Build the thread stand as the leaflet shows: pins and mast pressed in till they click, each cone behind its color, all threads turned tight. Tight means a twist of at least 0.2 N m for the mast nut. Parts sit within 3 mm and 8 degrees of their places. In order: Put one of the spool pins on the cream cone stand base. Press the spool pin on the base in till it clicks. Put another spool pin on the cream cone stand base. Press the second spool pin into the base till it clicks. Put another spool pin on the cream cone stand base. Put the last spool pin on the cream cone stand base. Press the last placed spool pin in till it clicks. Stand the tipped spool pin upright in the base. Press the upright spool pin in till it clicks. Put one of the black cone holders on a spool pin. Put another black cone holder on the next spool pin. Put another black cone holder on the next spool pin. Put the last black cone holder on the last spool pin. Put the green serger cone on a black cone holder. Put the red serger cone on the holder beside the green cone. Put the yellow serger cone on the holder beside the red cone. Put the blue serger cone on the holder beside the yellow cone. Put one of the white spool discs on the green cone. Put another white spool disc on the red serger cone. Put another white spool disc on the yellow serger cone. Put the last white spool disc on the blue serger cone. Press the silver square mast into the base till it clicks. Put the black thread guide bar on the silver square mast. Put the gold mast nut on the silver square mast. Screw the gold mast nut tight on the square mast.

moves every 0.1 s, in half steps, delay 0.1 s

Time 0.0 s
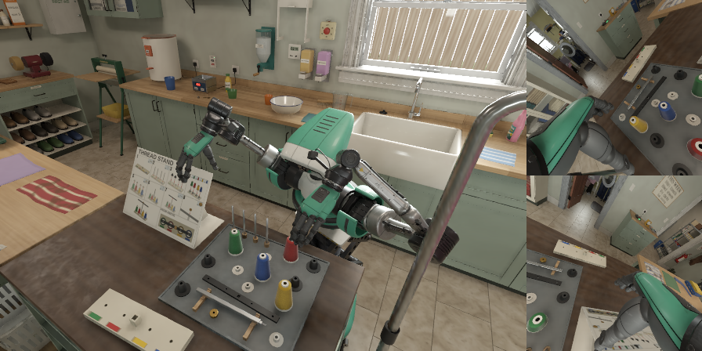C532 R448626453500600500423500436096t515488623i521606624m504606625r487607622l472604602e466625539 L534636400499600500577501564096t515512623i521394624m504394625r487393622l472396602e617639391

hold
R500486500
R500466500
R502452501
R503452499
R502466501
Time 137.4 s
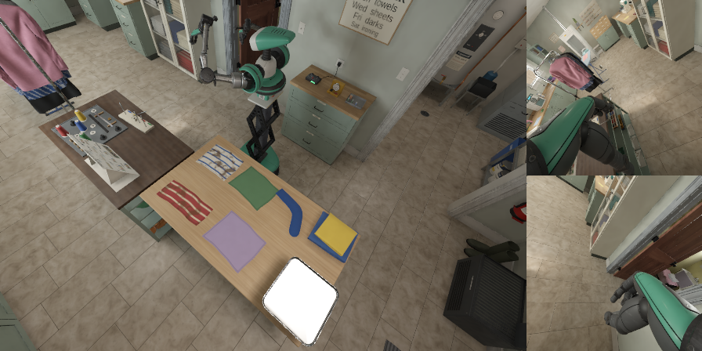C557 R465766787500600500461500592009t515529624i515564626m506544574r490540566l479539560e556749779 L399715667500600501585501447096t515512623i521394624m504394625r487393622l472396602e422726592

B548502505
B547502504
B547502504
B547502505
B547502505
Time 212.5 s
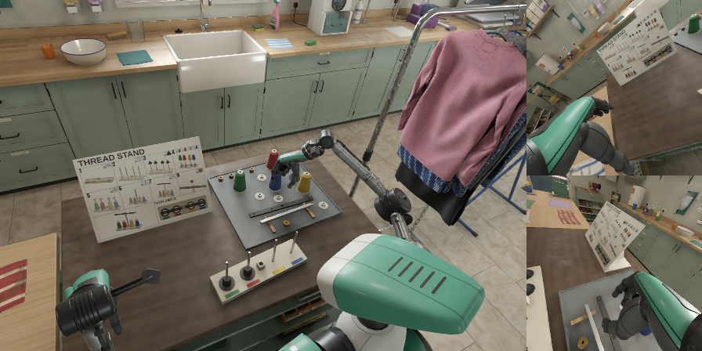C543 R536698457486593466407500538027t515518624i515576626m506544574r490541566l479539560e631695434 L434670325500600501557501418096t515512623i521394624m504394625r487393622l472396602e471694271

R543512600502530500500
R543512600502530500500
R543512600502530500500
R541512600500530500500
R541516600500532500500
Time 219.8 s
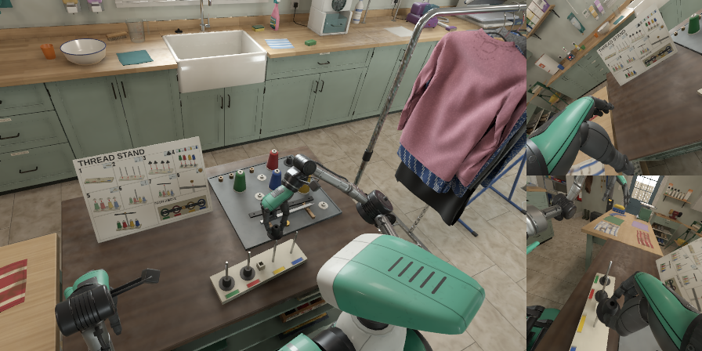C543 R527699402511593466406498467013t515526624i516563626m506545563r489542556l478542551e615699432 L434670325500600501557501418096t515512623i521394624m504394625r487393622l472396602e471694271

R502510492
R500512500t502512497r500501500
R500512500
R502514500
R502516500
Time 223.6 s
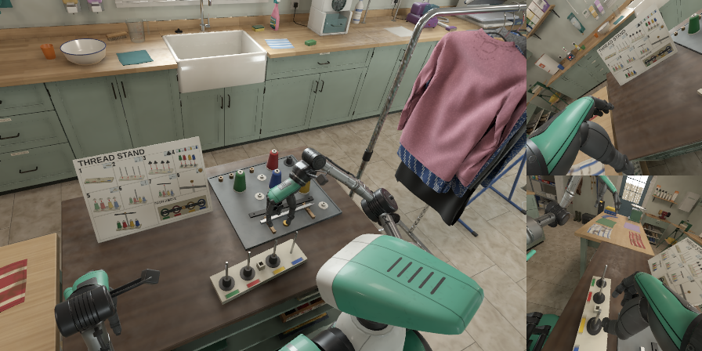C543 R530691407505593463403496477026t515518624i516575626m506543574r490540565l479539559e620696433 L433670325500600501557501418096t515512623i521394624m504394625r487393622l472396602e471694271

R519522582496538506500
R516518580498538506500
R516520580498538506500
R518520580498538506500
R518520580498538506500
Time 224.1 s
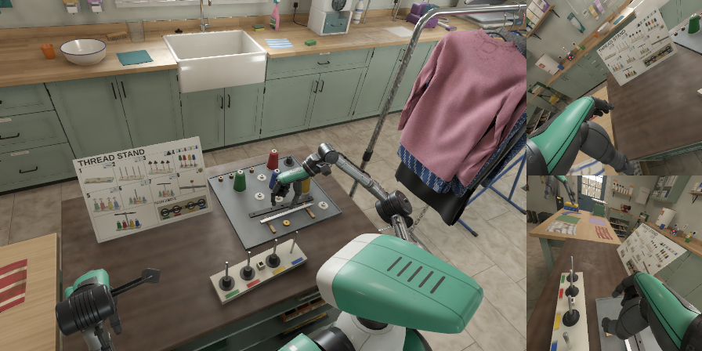C543 R534694426489592462401491508026t515518624i516575626m506543574r490540566l479539560e634699434 L434670325500600501557501418096t515512623i521394624m504394625r487393622l472396602e471694271

R518518580496538506500
R516520580496538506500e538504494
R516520580498538506500e538502492
R518520578498538506500
R518520578498538506500
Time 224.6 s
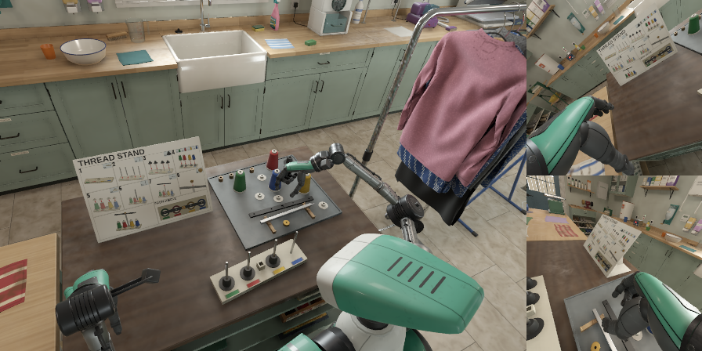C543 R538700449470589467411487544026t515518624i516575626m506543574r490540566l479539560e645702432 L434670325500600501557501418096t515512623i521394624m504394625r487393622l472396602e471694271

R516520580496538506500
R516520580496538506500
R516520578498538504500
R516518578498538504500
R516518576498538506500
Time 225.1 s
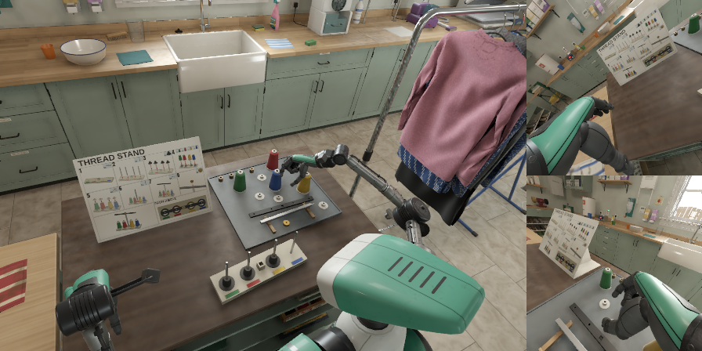C543 R542706470456587477432484571026t515518624i516575626m506543574r490540566l479539560e650703431 L434670325500600501557501418096t515512623i521394624m504394625r487393622l472396602e471694271

R516520578498538506500
R516520578498538506500
R514520578496540506500
R514520578496540506500e492498502
R514520578498538506500
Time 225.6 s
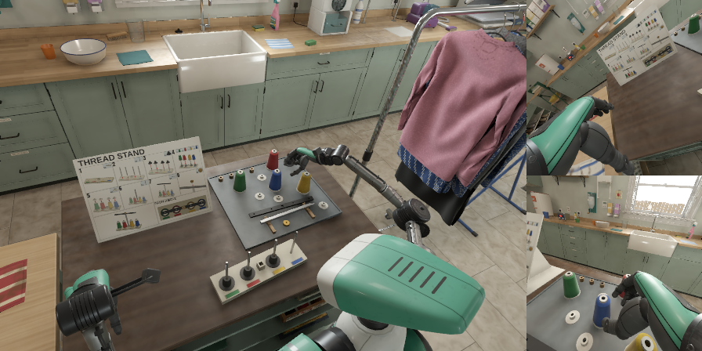C543 R546711490446584491460484590026t515518624i516575626m506543574r490540566l479539560e650705431 L434670325500600501557501418096t515512623i521394624m504394625r487393622l472396602e471694271

R514518576498538506500
R514520576498538506500
R512520578498538506500
R512520578498540506500
R512520578496540506500
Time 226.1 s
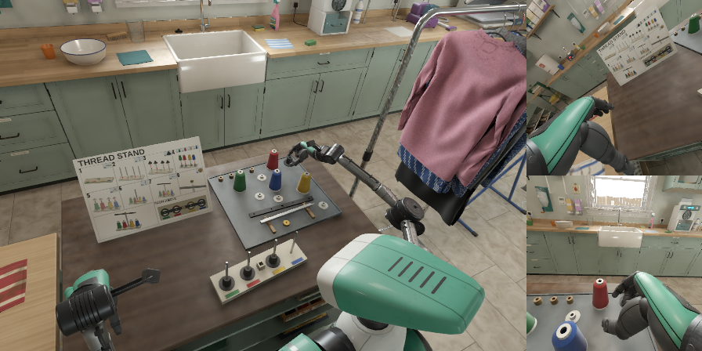C543 R549716511442581508493485599026t515518624i516575626m506543574r490540566l479539560e644705432 L434670325500600501557501418096t515512623i521394624m504394625r487393622l472396602e471694271

R512520576496538506500
R512526574498538506500
R510532570498536504500
R506540550498526502500
R502540526500514502500
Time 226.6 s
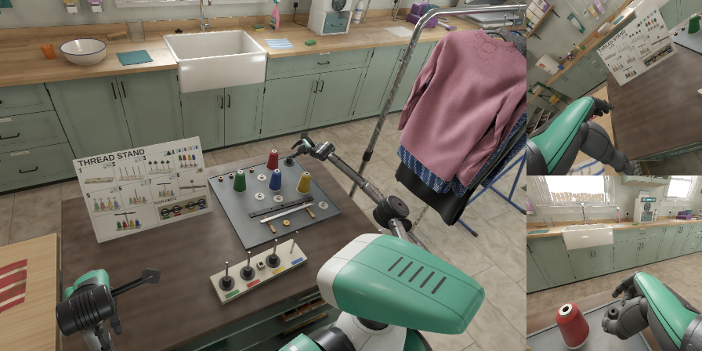C543 R553722531443578525527489596026t515518624i516575626m506543574r490540566l479539560e631706434 L434670325500600501557501418096t515512623i521394624m504394625r487393622l472396602e471694271

R502528508
hold
hold
hold
R498514500e500498502
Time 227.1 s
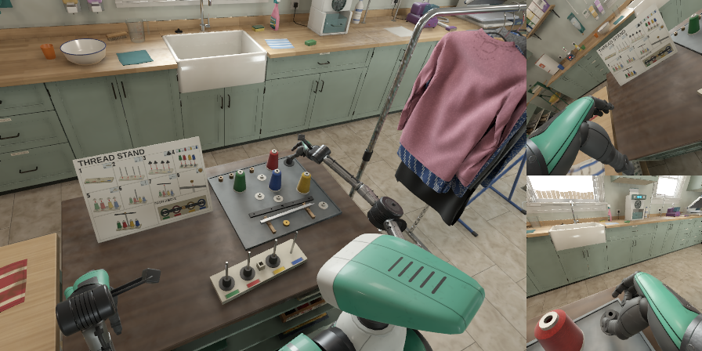C543 R554728535444578529532489594026t515518624i516575626m506543574r490540566l479539560e628707434 L434670325500600501557501418096t515512623i521394624m504394625r487393622l472396602e471694271

R498528500
R500538500
R500538498
R500532498
R500522500
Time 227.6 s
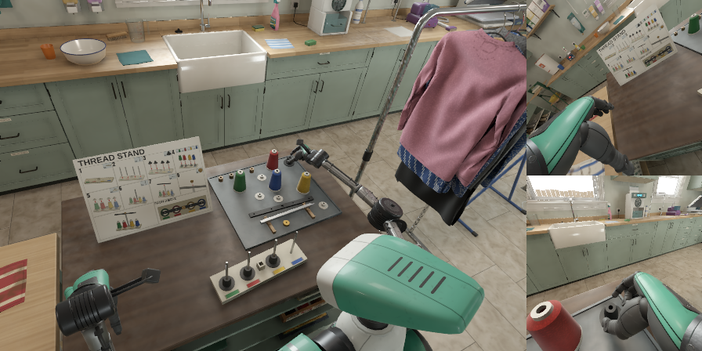C543 R553735535444578529532489594026t515518624i516575626m506543574r490540566l479539560e629709434 L434670325500600501557501418096t515512623i521394624m504394625r487393622l472396602e471694271

R500512500
hold
hold
hold
Rt500505500i500494500
hold
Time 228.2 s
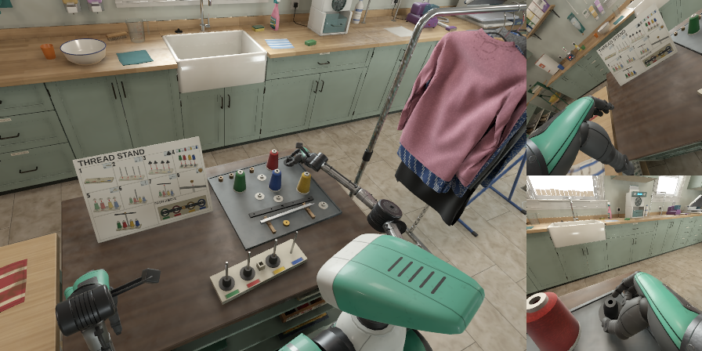C543 R553738535444578529532489594026t515518624i516575626m506543574r490540566l479539560e629711433 L434670325500600501557501418096t515512623i521394624m504394625r487393622l472396602e471694271

Ri500494500
Rt500504500i500494499
Rt500504500i500494500
Rt499501500i499497500
Rt500504499i500496499l500500499
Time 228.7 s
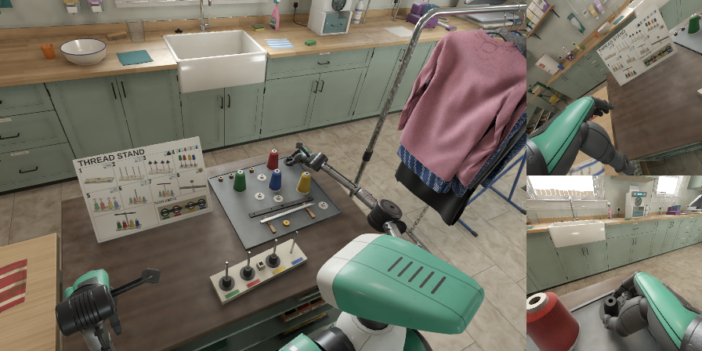C543 R553738535444578529532489594017t515523625i516568626m506543574r490540566l479539560e629711433 L434670325500600501557501418096t515512623i521394624m504394625r487393622l472396602e471694271

Rt500508498i501492497m500500497r500500497l500500498
Rt501512497i502489496l501500497
Ri501490497m500500497r500500497
R500486500t501513497m500500497r500500497l501501497
R500464500m500500497r500500497
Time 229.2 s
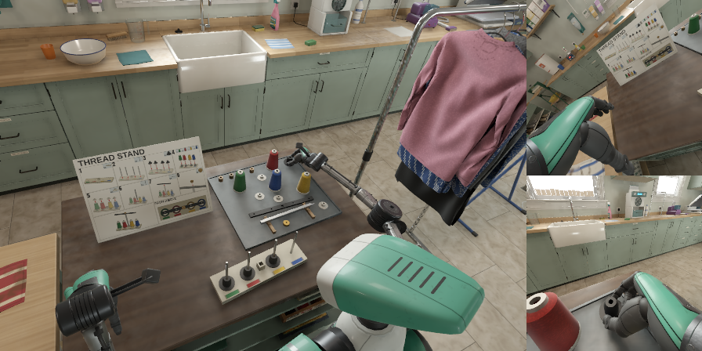C543 R553738535444578529532489594016t515523624i516565624m506544571r490540563l479539557e629711433 L434670325500600501557501418096t515512623i521394624m504394625r487393622l472396602e471694271

R498446486500494500500t500510498i501491498m500500497r500500497l500500498
R498438460500486500500t500509498m500500497r500500497l500500498
R500444438500476500500m500500497l500500498
R500458422500466500500t501509498m500500497r500501497l500501498e572492494
R497472412500462500500e574494490
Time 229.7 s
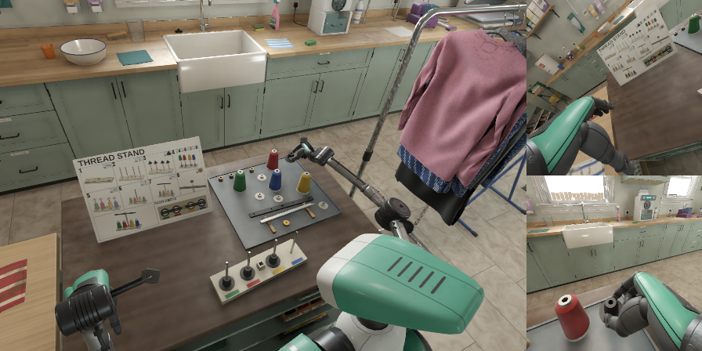C543 R553725526441578522521489597013t515526624i515564625m506544566r490540559l479540553e635708433 L434670325500600501557501418096t515512623i521394624m504394625r487393622l472396602e471694271

R495476410500462500500m500501498l500501498
R495478408500460500500
R495476408498460500500m500501498r500501499l500501499
R495474410498460500500
R495476410500460500500
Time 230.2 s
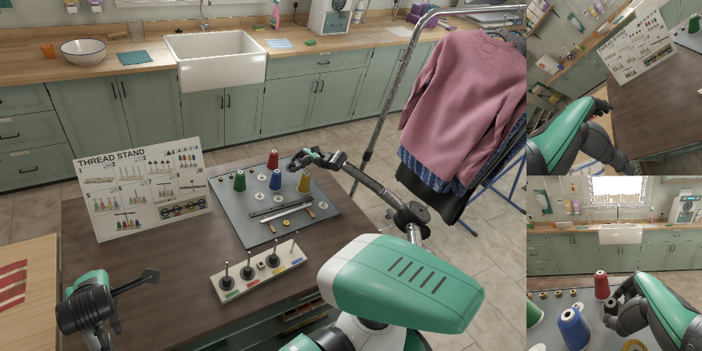C543 R551719502437578501488489599013t515526624i515564625m506545563r490541556l478541551e651707430 L434670325500600501557501418096t515512623i521394624m504394625r487393622l472396602e471694271

R495476410500460500500t500509498r499502499
R493476410498462500500
R493476408498462500500
R493476408500460500500e520492492
R493476410500460500500e516490494
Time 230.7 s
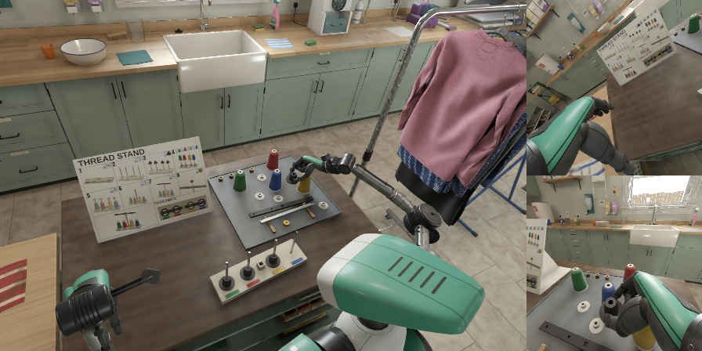C543 R550713481440578483460489591013t515526624i515564625m506545562r490543556l478542551e660707427 L434670325500600501557501418096t515512623i521394624m504394625r487393622l472396602e471694271

R493476410498460500500
R493476410498460500500
R491476408500460500500
R491476408500462500500
R491476408498462500500
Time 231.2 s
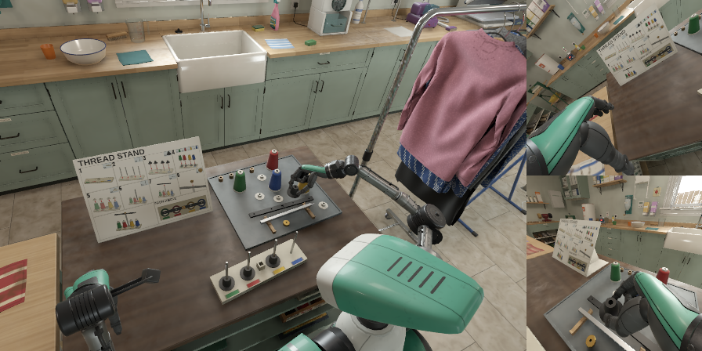C543 R548707454450578462429489569013t515526624i515564625m506545562r490543556l478542551e662705426 L434670325500600501557501418096t515512623i521394624m504394625r487393622l472396602e471694271

R491476410498460500500
R491476410500460500500
R491476410500462500500
R491476410498462500500e476496510
R491478418498466500500
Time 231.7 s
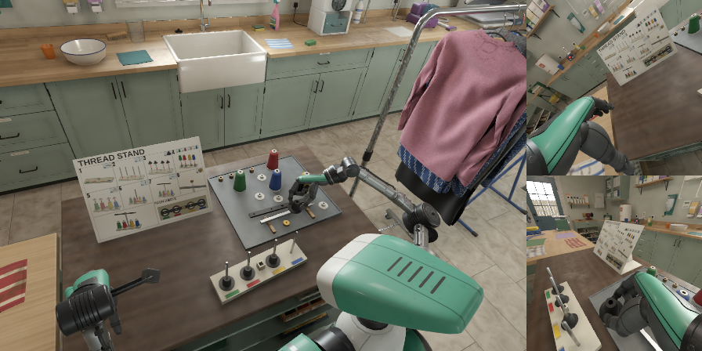C543 R546701430466578448410489542013t515526624i515564625m506545562r490543556l478542551e659706428 L434670325500600501557501418096t515512623i521394624m504394625r487393622l472396602e471694271

R494484436500474500500
R496490460500482500500
R500494482
hold
hold
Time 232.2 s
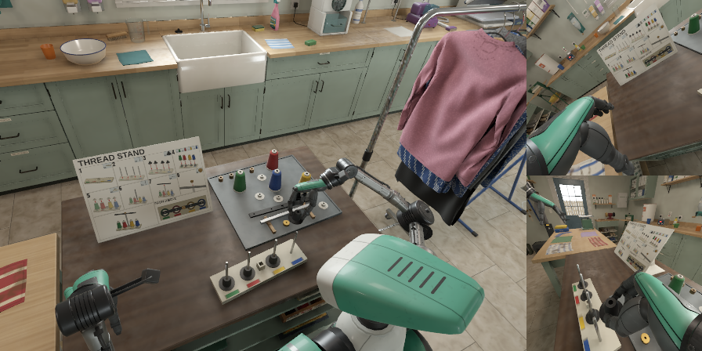C543 R545698418476578442404489526013t515526624i515564625m506545562r490543556l478542551e654705430 L434670325500600501557501418096t515512623i521394624m504394625r487393622l472396602e471694271

hold
R500506480498500496500
R502514462496500492500
R502516452496500490500
R502514458496500492500
R502512474498500494500
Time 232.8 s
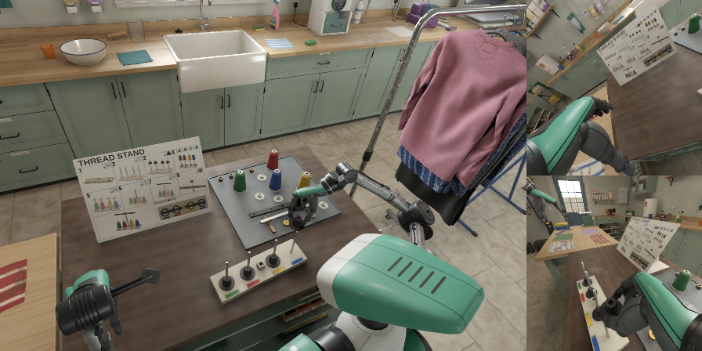C543 R546700412479578441404494526013t515526624i515564625m506545562r490543556l478542551e654705430 L434670325500600501557501418096t515512623i521394624m504394625r487393622l472396602e471694271

R502512490
R500512500
R500512500
R500514500
R502516500
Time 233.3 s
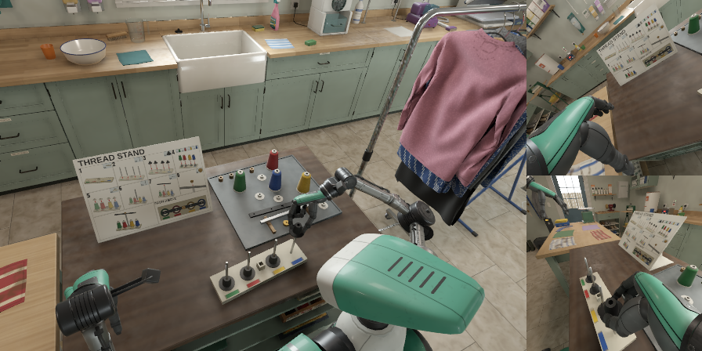C543 R546703409481578440404497526013t515526624i515564625m506545562r490543556l478542551e655706429 L434670325500600501557501418096t515512623i521394624m504394625r487393622l472396602e471694271

hold
R500504500
hold
hold
R500518500
